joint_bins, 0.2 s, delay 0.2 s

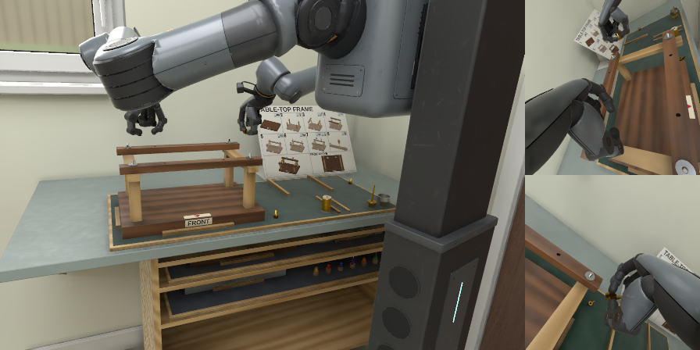R joints 71 36 -89 118 32 -94 116, 501 29 218, 6 0 -100, 97 -25 6, 3, tips 16 30 107, 25 56 109, 6 44 68, -13 41 61. L joints 14 67 -8 104 97 -77 -49, 518 341 238, -1 1 -100, -36 93 1, 14, tips 17 -25 108, 26 -67 109, 6 -44 75, -13 -40 67. Torso joints 770. Base. Camera -419 670 432, 76 -58 -29, -60 -80 4

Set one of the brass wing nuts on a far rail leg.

127 120 126 114 127 134 125 1 129 129 128 128 126 128 128 128 128 128 128 128 128 128 128 128 128 128 128 38 128 128 128 128 128 128 128 128 128 128 128 128 128 128 128 128
